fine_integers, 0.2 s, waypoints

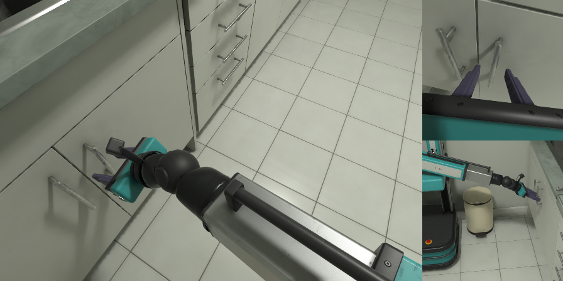R 139 848 553, -9 81 -59, 99 11 0, 60. Camera 53 502 1055, 46 28 -84, 51 -86 0
13871,84840,55267,-15470,-17269,-7893,5966

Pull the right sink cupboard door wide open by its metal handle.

13746,85820,54647,-15463,-17257,-7917,5966
